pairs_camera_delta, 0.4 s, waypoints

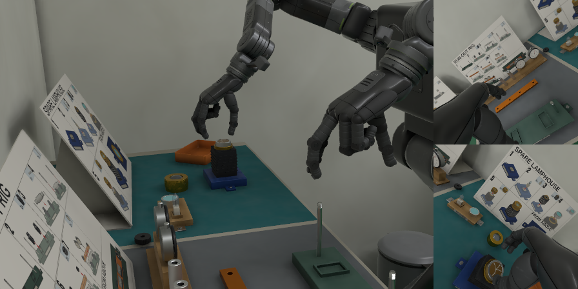R 3 -32 1288, 3 96 28, -97 10 -23, 49, tips 15 15 124, 24 79 126, 6 79 125, -10 40 66, -22 39 60. L 197 27 769, 4 96 29, 98 -10 19, 96, tips 15 12 123, 23 -106 124, 6 -106 125, -10 -40 66, -21 -39 60. Base. Camera 471, -4 -96 -29

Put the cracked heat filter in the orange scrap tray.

R: position x=+13 y=-1 z=+3 rotation rx=+0.6 ry=+2.4 rz=+0.3 grip=-1 thumb thumb_x=+0 thumb_y=+1 thumb_z=+0 index index_x=+0 index_y=+0 index_z=+0 middle middle_x=+0 middle_y=+0 middle_z=+0 ring ring_x=+0 ring_y=+0 ring_z=-1 little little_x=+0 little_y=+0 little_z=+0 | L: position x=+0 y=+0 z=+0 thumb thumb_x=+0 thumb_y=+0 thumb_z=+0 index index_x=+0 index_y=+0 index_z=+0 middle middle_x=+0 middle_y=+0 middle_z=+0 ring ring_x=-1 ring_y=-1 ring_z=+1 little little_x=+0 little_y=+0 little_z=+0 | base forward=+0 left=+0 turn_left=+0.0
